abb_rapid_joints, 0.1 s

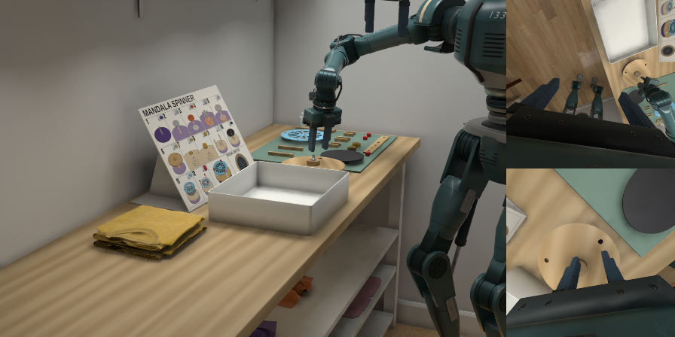R joints 59 54 -76 100 -117 89 136, 441 -303 94, 0 -17 -99, -100 -1 1, 40. L joints 128 9 -110 62 -51 97 -132, 507 51 477, 0 0 -100, 0 -100 0, 110. Torso joints 446. Base. Camera 1766 1500 668, -50 -82 -28, -86 52 0
T_ROB_R: MoveAbsJ [58.6,53.7,-76.4,100.3,-116.7,88.5,135.6], vmax, fine, tool0;
T_ROB_R: g_MoveTo 40.1;
T_ROB_L: MoveAbsJ [127.9,9.5,-110.2,62.0,-51.4,97.2,-131.8], vmax, fine, tool0;
T_ROB_L: g_MoveTo 110.0;
Set_torso [445.6];
Set_base [0.0,0.0,0.0];

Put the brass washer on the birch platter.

T_ROB_R: MoveAbsJ [55.1,64.2,-76.4,109.7,-115.9,83.9,129.1], vmax, fine, tool0;
T_ROB_L: MoveAbsJ [127.9,9.5,-110.3,62.1,-51.4,97.2,-131.7], vmax, fine, tool0;
Set_base [-0.1,0.0,0.0];
